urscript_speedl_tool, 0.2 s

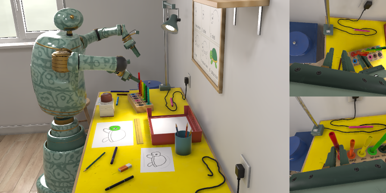R -76 631 2033, 79 57 23, 28 0 -96, 11. L -69 486 2179, 52 85 -8, -15 0 -99, 23. Base. Camera 769, -2 35 94, 100 4 0

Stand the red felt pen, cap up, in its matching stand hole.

speedl(in_tool([-0.021, -0.002, 0.018, 0.00, 0.00, 0.00]), a=5) # right
rq_move(255) # right
speedl(in_tool([0.000, 0.000, 0.000, 0.00, 0.00, 0.00]), a=5) # left
rq_move(201) # left
set_base([0.000, 0.000, 0.00])
